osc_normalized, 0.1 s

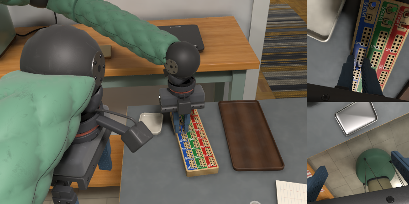R 635 96 245, 0 0 -100, 0 -100 0, 110. L 715 512 34, -1 0 -100, 96 29 -1, 14. Camera 799 -200 626, -18 80 -57, 98 18 -5

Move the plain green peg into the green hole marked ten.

[-0.002, -0.003, 0.001, 0.000, 0.000, 0.000, -1.00, -0.001, 0.009, 0.039, 0.000, 0.000, 0.000, 0.74]
